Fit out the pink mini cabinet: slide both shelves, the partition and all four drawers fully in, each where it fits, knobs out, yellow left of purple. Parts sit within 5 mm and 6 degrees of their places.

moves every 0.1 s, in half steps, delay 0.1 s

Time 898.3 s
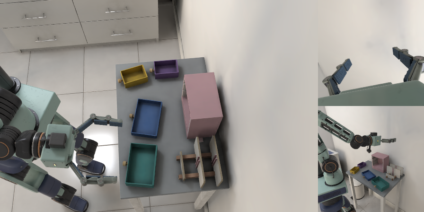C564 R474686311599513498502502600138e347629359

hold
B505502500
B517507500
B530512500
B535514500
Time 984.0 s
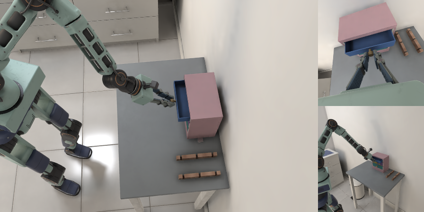C564 R509777394568573509511502401019e411661422

R549498506
R537500504
R524500501
R511498501
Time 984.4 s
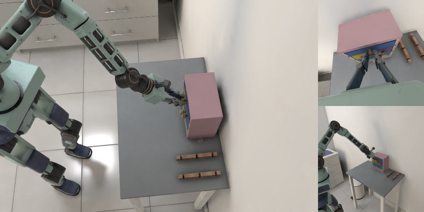C564 R519777395568573509511502401019e415664419

hold
hold
R506500501499500498515
hold
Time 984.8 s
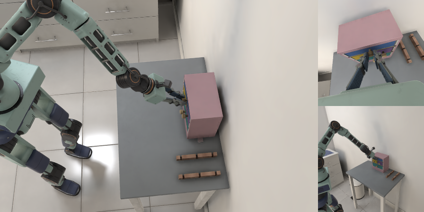C564 R519777395568573509511502401019e416664419

R506500501
hold
hold
hold
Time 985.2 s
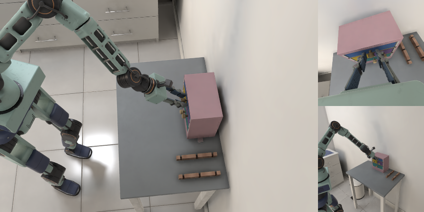C564 R520776395568573508511501401034e416665419

hold
hold
R483496498
R463490496
R449482495
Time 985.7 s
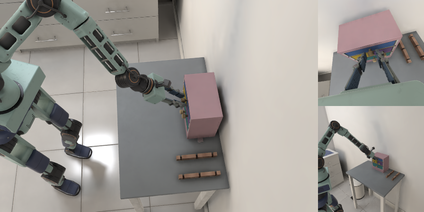C564 R518776395568573508511501401034e415664419

R439478495500500500540e465468511
R432476493500500500540e461464509
R432476493501500502540e458462503
R442480493501500502537
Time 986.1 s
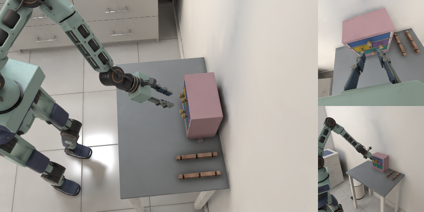C564 R504771394569572508511501401049e407657422

R458488496
R477494498
hold
hold
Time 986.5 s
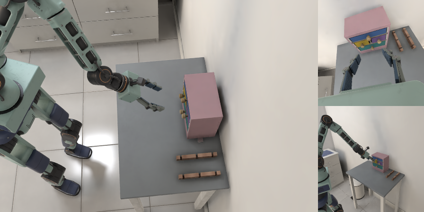C564 R496768393568572509511502401080e401652421

hold
hold
hold
hold
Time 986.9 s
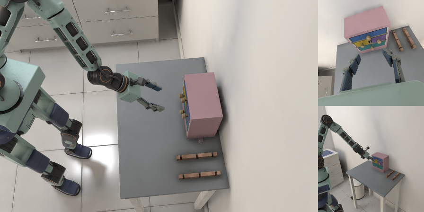C564 R496768393568573509511502401080e402652421

hold
hold
hold
hold
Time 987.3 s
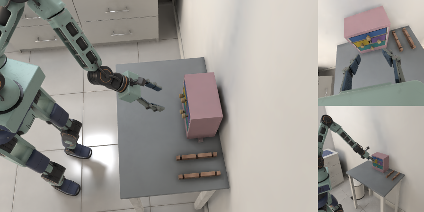C564 R496768393568573509511502401080e402652421

done
